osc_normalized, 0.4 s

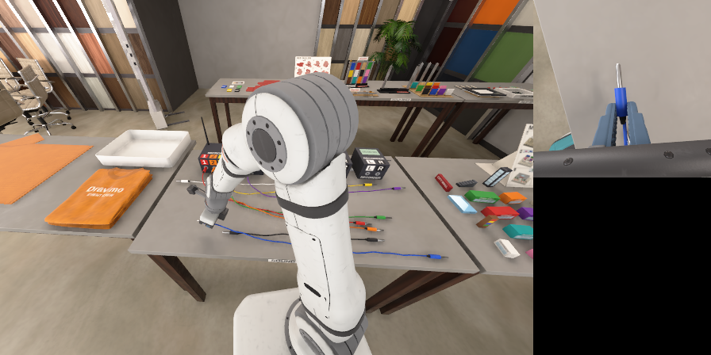R 408 298 911, 12 31 -94, 93 -38 -1, 13. Base. Camera 7 140 1490, 73 -10 -68, -13 -99 0

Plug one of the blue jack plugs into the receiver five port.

[0.303, -0.123, 0.035, -0.004, 0.002, -0.453, 1.00, 0.000, 0.000, 0.000]
